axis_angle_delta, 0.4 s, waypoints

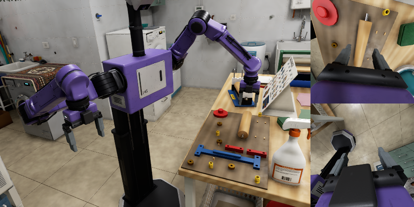R 259 -460 270, 0 0 -100, 0 -100 0, 94. L 480 352 138, -1 0 -100, 96 29 -1, 65. Base. Camera 864 -729 661, -64 64 -42, 73 68 -9

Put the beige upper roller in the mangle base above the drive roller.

right position: 0.0 0.0 0.0
left position: 1.0 -3.5 -5.9; rotation: -0.05 -0.98 -0.19 0.3
base: 0.0 0.0 0.0
